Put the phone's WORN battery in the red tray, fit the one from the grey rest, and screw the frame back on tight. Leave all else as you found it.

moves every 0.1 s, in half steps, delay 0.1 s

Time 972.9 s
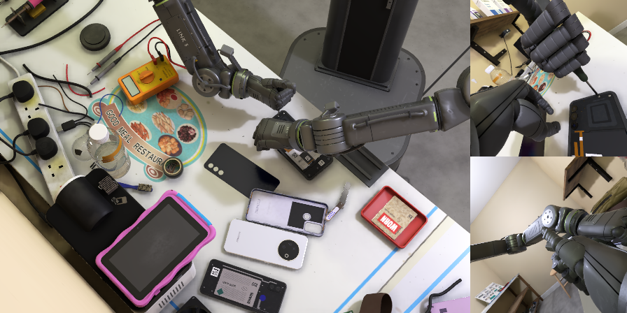C567 R529814424595493529528484405000t559578567i519536549m505534543r490533539l477530541e454778485 L510836401480598507592521468006t513474604i513447605m506463563r492466555l482467550e610780402

R505504487499544498500
R505504487501548497500
R505504485501548497500
R503504486501548497500
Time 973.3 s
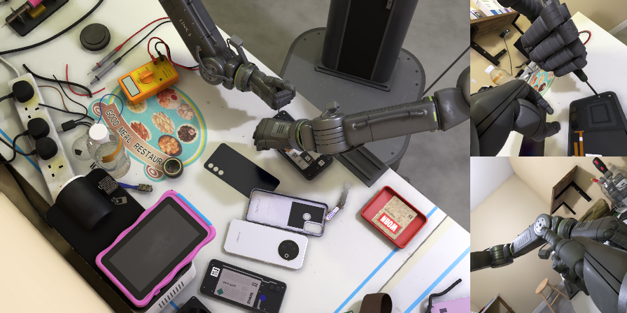C567 R530814421600492504503484401000t559578567i519536549m505534543r490533539l477530541e454781494 L510836401480598507592521468006t513474604i513447605m506463563r492466555l482467550e610780402

R503504486501548497500
R501504487501548497500
R501504487501548497500
R498504486501548497500
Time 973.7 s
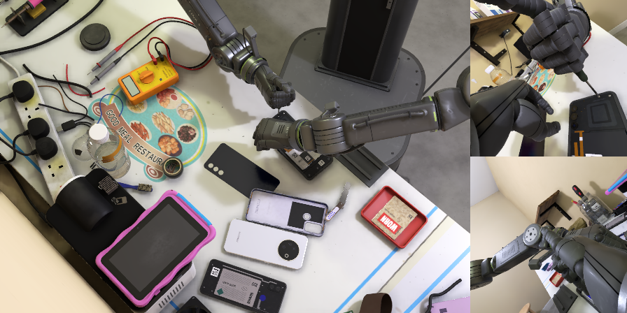C567 R530814417597492476476484404000t559578567i519536549m505534543r490533539l477530541e458787503 L510836401480598507592521468006t513474604i513447605m506463563r492466555l482467550e610780402

R498504486499548498500e546552552
R498504486499550498500e557558552
R496502486499554498500e569564556
R494502485501558497500e585568558
